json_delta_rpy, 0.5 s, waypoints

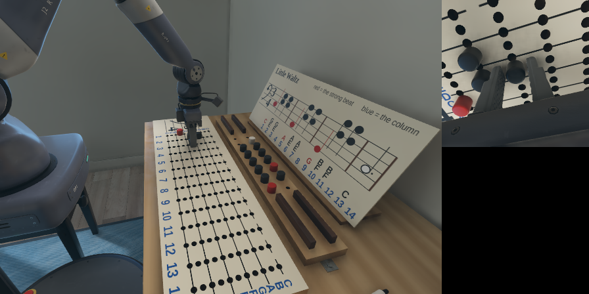R 463 185 14, 0 0 -100, -1 -100 0, 30. Base. Camera 359 -481 383, 25 83 -50, 96 -28 1

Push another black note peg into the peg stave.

{"arm": {"position": {"x": 5.4, "y": -2.1, "z": 21.5}, "rotation": {"roll": 0.2, "pitch": 0.4, "yaw": -0.4}}, "base": {"forward": -0.3, "left": 0.4, "turn_left": 0.0}}
